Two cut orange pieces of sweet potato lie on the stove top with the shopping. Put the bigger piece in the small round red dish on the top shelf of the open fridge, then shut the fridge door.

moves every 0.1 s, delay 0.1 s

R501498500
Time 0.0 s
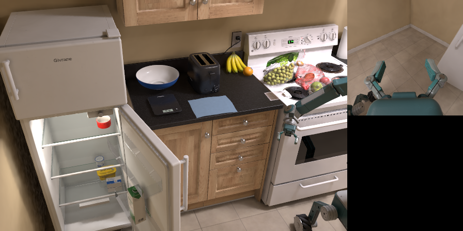C534 R639752567465526410407499536070

B504499501
B514495505
B528490511
B541486515
B551483518
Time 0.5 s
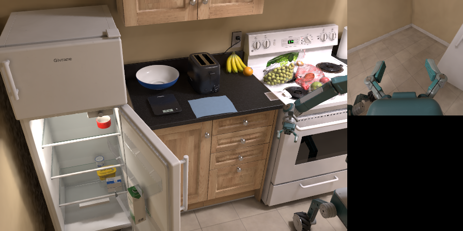C534 R640752572467526409406500534070

B556482520
B556482521
B553484520
B546486517
B536489513
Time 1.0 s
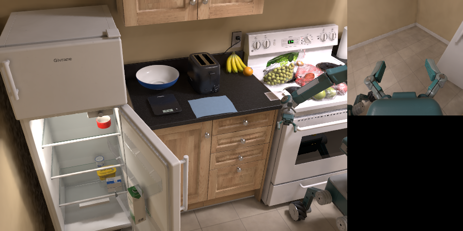C534 R646751591474526407404499527070

B523493509
R501499498 B510497504
hold
hold
hold
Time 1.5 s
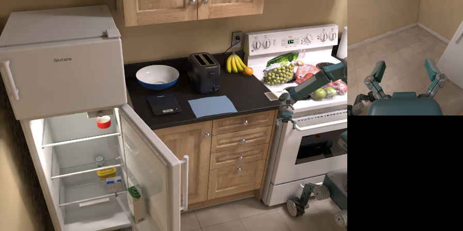C534 R646752596476526407403500525070

hold
R506492509501502499500
R511486519502505498500
R516479531503509498500
R519476539503512497500
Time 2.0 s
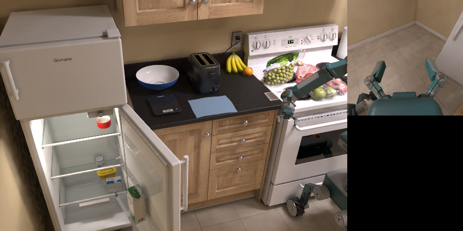C534 R649748602471528408405501530070

R522475544503514496500
R523476546504514496500
R524477547504514496500
R524479547503515497500
R524481547503516497500
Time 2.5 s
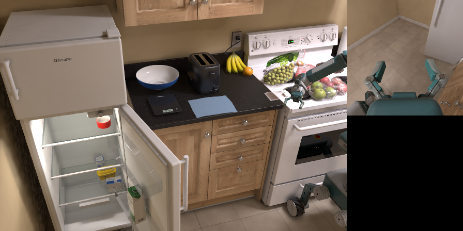C534 R661736626451536421416505554070

R525483548503516497500
R525484549503516498500
R525485549503517498500
R526486549503517497500
R526487549503518497500
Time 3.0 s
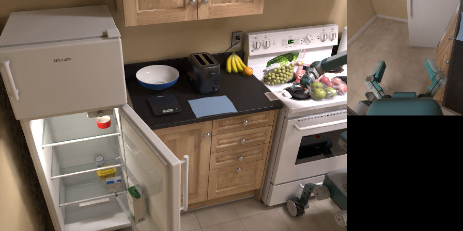C534 R675728652431542441437505577070

R526488550502518498500
R526490550502518498500
R527491550502518498500
R527491550502518498500
R527492551502517498500
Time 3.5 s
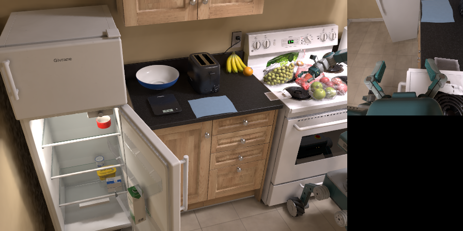C534 R690723679418547468466504594070

R526493551502517498500
R527494551502517498500
R527495551501517498500
R527496552501517498500
R527497552501517498500
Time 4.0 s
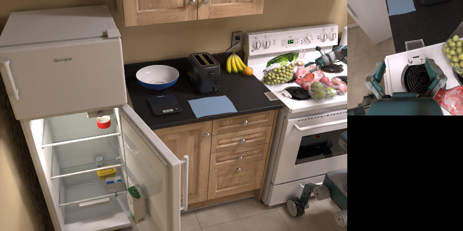C534 R705720705414550495496502600070

R527498551500516498500
R527498552500515498500
R527499552501515498500
R527500552501515498500
R527501552500514498500
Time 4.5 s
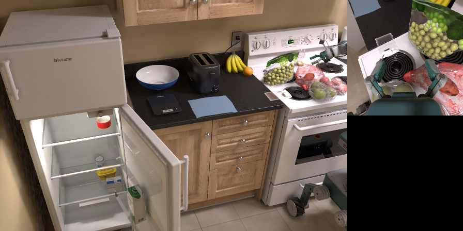C534 R721720735418553522527501596070

R527502552500514498500
R527503552501514499500
R526504552501513499500
R525506552500513499500
R524507551500513499500
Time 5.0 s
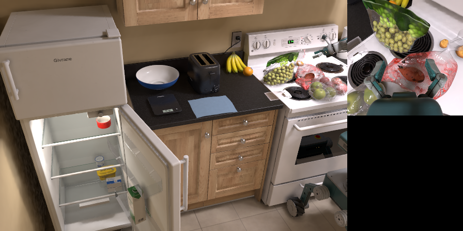C534 R734722760426555539547501588070

R524508551501512499500
R524510552501512500500
R522512552501513500500
R521514552502513500500
R518517551502512500500
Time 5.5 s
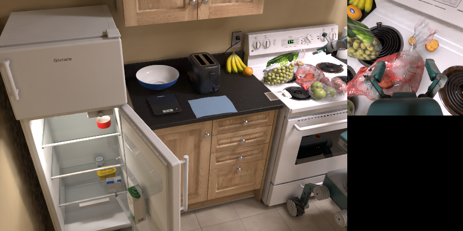C534 R747728788438556555566500575070

R515521550501512500500
R510525547501513501500
R506527542501512501500
R500525530500509501500
R497519518500506501500
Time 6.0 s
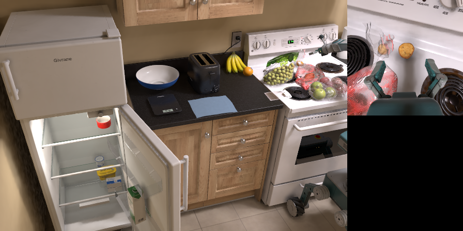C534 R754741812450555567580499560070

R496509508500504500500
R498502502
hold
hold
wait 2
R500498499
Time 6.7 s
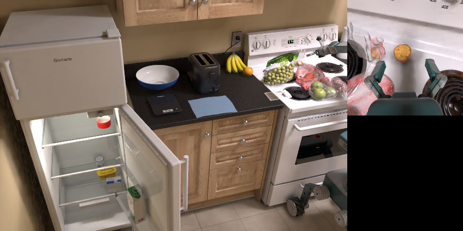C534 R753745816453555569583500556070

R500497498
hold
hold
hold
R498507502500498500500
R494517506501496500500
